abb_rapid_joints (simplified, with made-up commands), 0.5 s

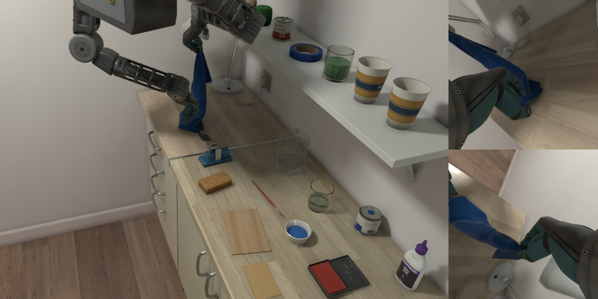R joints 55 -4 -87 71 53 -54 -65, 466 214 301, 60 4 -80, -55 74 -38, 0, tips 14 39 125, 21 51 126, 3 49 126, -12 47 122. L joints -15 6 -46 87 -47 -72 79, 284 67 89, -6 15 -99, -93 -37 0, 30, tips 15 -25 124, 21 -70 125, 4 -71 125, -13 -70 122. Torso joints 732. Base. Camera -646 -1049 958, 59 57 -57, 72 -69 6
T_ROB_R: MoveAbsJ [55.4,-4.3,-86.5,71.0,53.4,-54.3,-65.2], v10, fine, tool0;
T_ROB_R: g_MoveTo 0.0;
T_ROB_R: Set_thumb [14.2,39.2,125.0];
T_ROB_R: Set_index [20.5,50.5,125.7];
T_ROB_R: Set_middle [2.8,48.8,126.3];
T_ROB_R: Set_ring [-12.3,46.5,121.8];
T_ROB_L: MoveAbsJ [-14.9,6.0,-46.3,87.4,-47.0,-71.7,79.5], v10, fine, tool0;
T_ROB_L: g_MoveTo 30.5;
T_ROB_L: Set_thumb [15.3,-24.9,124.3];
T_ROB_L: Set_index [21.0,-70.1,125.2];
T_ROB_L: Set_middle [4.0,-70.7,125.4];
T_ROB_L: Set_ring [-12.6,-70.4,121.9];
Set_torso [732.1];
Set_base [0.0,0.0,0.0];

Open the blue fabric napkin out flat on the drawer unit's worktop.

T_ROB_R: MoveAbsJ [55.5,-4.3,-86.5,70.9,53.4,-54.3,-65.3], v10, fine, tool0;
T_ROB_R: Set_thumb [15.9,54.4,119.7];
T_ROB_R: Set_index [20.5,42.1,122.8];
T_ROB_R: Set_middle [4.0,44.3,123.9];
T_ROB_R: Set_ring [-12.2,47.3,121.8];
T_ROB_L: MoveAbsJ [-5.5,-3.2,-40.6,72.6,-44.5,-77.7,93.4], v150, fine, tool0;
T_ROB_L: g_MoveTo 24.0;
T_ROB_L: Set_thumb [15.0,-28.0,123.8];
T_ROB_L: Set_index [21.1,-68.9,125.2];
T_ROB_L: Set_middle [4.0,-68.3,124.9];
T_ROB_L: Set_ring [-12.6,-69.1,121.9];
